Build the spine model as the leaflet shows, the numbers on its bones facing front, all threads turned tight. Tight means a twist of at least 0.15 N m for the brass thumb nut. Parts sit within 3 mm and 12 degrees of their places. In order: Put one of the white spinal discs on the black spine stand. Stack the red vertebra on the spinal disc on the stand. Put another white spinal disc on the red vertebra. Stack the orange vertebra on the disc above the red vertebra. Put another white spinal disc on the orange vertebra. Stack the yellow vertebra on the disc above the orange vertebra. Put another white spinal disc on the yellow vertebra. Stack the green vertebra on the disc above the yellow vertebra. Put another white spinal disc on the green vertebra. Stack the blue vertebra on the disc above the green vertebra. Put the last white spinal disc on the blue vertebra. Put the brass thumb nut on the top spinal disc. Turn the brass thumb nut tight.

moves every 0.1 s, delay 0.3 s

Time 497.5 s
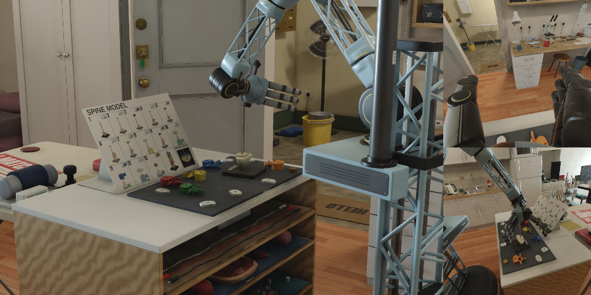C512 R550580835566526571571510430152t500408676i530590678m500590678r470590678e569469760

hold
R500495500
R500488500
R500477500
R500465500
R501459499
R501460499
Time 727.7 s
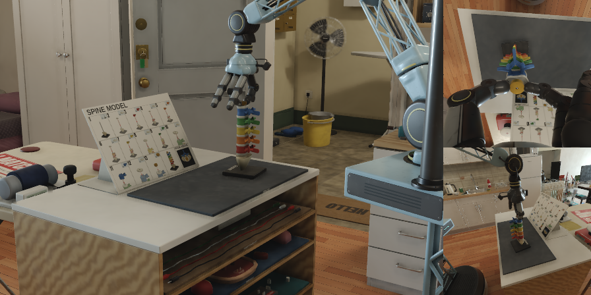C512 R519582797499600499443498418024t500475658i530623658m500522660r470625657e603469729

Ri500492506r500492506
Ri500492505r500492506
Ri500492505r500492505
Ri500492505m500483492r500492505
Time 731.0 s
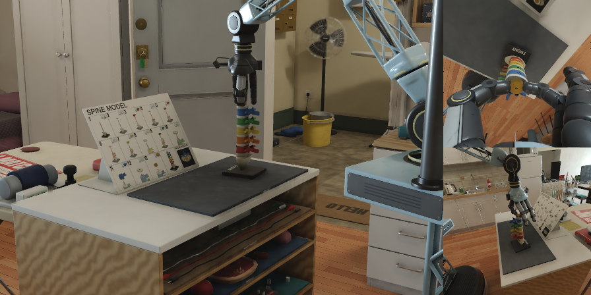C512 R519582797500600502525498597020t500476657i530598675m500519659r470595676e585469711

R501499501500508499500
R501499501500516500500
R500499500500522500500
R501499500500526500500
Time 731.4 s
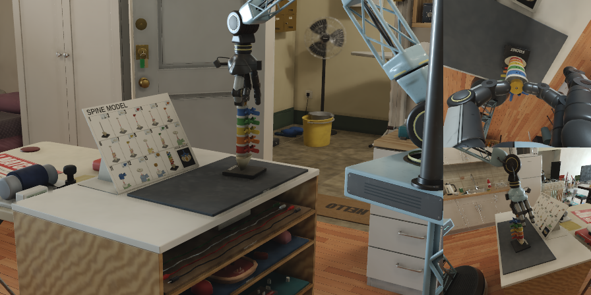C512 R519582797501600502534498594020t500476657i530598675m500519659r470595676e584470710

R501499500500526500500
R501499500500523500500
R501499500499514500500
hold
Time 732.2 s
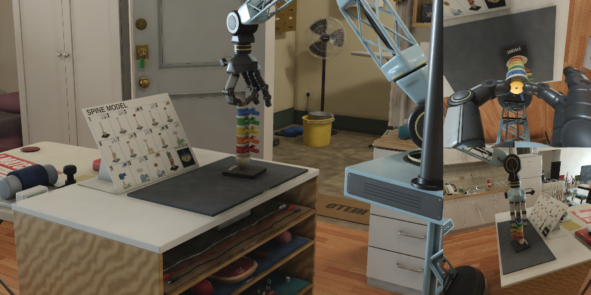C512 R520582797501600501574498568020t500476657i530598675m500520659r470595676e580471708

Rt500503499m500496498
Rt500499500i500501500m500500501
Ri500501500m500501500
Rt500499500
Rm500501499
Rt500497499m500503499
Rt500493499i500509495m500508499r500510495
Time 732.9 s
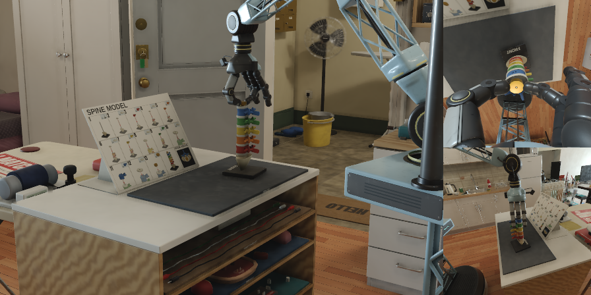C512 R520582797502600501574498568024t500474658i530598675m500521660r470595676e580471708

Ri500515491m500507500r500517491
Rt500496501i500519487r500517490
Rt500500501i500517488m500501501r500516489
Ri500512491r500514489
R500498500t500500501i500508494m500501500r500511492
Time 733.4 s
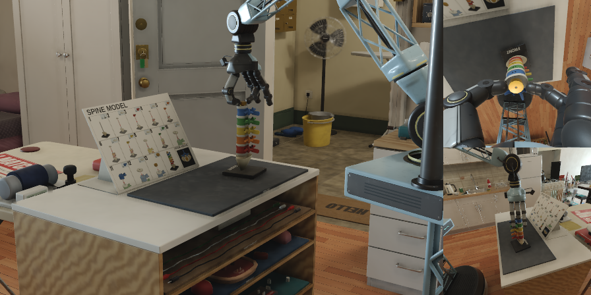C512 R520582797501600501574498568037t500468657i530611668m500528659r470609669e580471708

R500491500t500497500m500504500r500507494
R499483500t500499500i500502498m500502500
R497475497501500502500t500496499m500504500
R492472492503500504500t500494504m500506504r500505496
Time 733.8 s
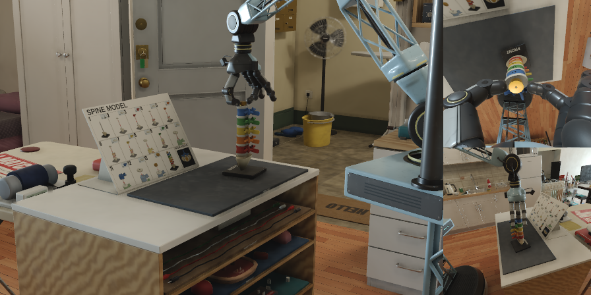C512 R520581797502600501574498568037t500469658i530623659m500529660r470623658e581470707

R483476483506500508500t500490509m500509509r500505496
R473484475508500512500t500489514m500510513
R469491471510500514500t500491513m500509513
R470495472510500514500
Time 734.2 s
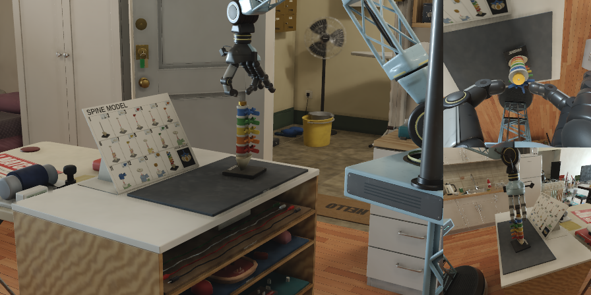C512 R517571795497600505574499568047t500464660i530625657m500535662r470621660e586465702

R477498479508500511500t500497504
R485499486505500508500t500497502
R493500493t500499500
R498500498t500502499
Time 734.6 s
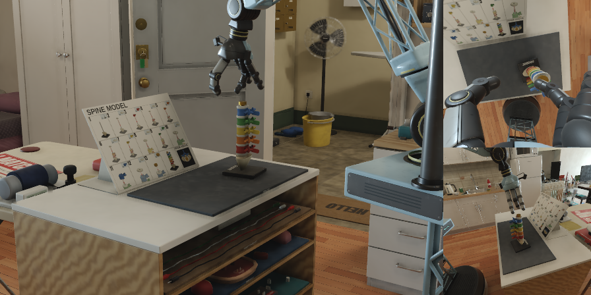C512 R504567784478596518573504568070t500453674i530625657m500546676r470625657e594459692

Rt500502499
hold
hold
hold
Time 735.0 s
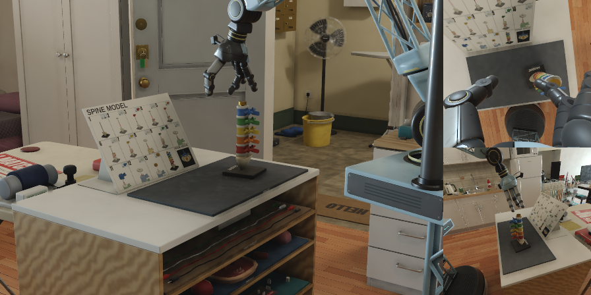C512 R501567781473594521573506568071t500452675i530625657m500546677r470625657e595458690

hold
hold
hold
hold
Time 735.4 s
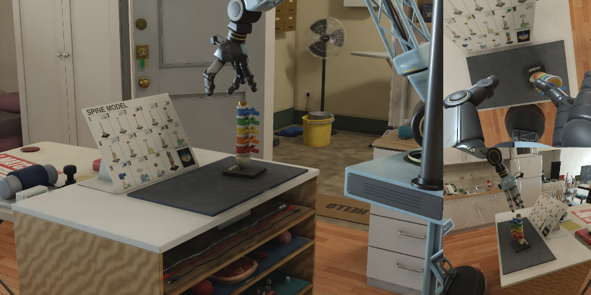C512 R501567781473594521573506568070t500452675i530625657m500546677r470625657e595458690

hold
hold
hold
hold
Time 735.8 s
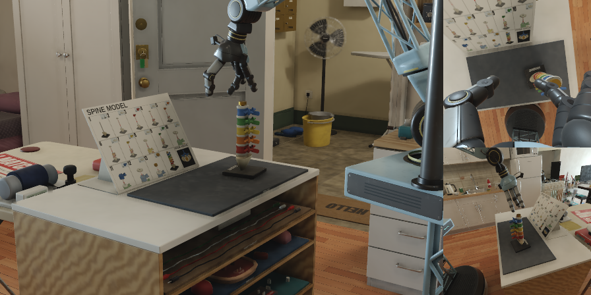C512 R501567781473594521573506568070t500452675i530625657m500546677r470625657e595458690

done
